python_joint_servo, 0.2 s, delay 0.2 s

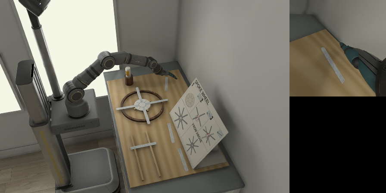R joints -18 52 -5 67 -4 28 20, 655 157 48, -5 6 -100, 100 0 -5, 24, tips 46 88 62, 22 120 81, 3 128 86. Torso joints 521. Base. Camera 199 -1287 1330, 16 71 -69, 97 -23 -2
arm.servo_j([-0.308, 0.903, -0.088, 1.164, -0.068, 0.487, 0.346])
arm.gripper.move(0.024)
arm.move_thumb(0.046, 0.088, 0.062)
arm.move_index(0.022, 0.120, 0.081)
arm.move_middle(0.003, 0.128, 0.086)
torso.move(0.521)
base.move(0.000, 0.000, 0.000)

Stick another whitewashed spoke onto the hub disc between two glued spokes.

arm.servo_j([-0.341, 0.999, -0.149, 1.005, -0.108, 0.525, 0.375])
arm.move_thumb(0.046, 0.087, 0.062)
arm.move_middle(0.003, 0.129, 0.086)
